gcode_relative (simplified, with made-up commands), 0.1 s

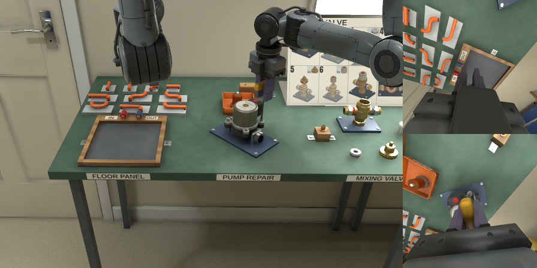R 239 -84 153, 0 -1 -100, -78 -63 0, 21. L 299 240 168, 0 0 -100, -98 -20 0, 16. Base. Camera -767 89 701, 83 1 -56, 1 -100 0

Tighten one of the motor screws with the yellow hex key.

T1 G91 G1 X0.0 Y0.0 Z0.0 A0.1 B0.0 C-12.0 S14.8
